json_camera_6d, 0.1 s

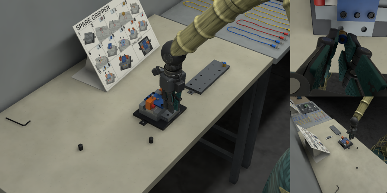R 97 32 1672, 0 78 63, 79 -39 47, 13. Base. Camera 1164, 0 -78 -63
{"arm": {"position": [0.097, 0.032, 1.672], "rotation": [-0.609, -0.499, 0.616, 0.793, -0.385, 0.472], "gripper": 0.013}, "base": [0.000, 0.000, 0.000]}

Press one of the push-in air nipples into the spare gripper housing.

{"arm": {"position": [0.096, 0.043, 1.681], "rotation": [-0.608, -0.501, 0.615, 0.794, -0.381, 0.475], "gripper": 0.000}, "base": [0.000, 0.000, 0.000]}
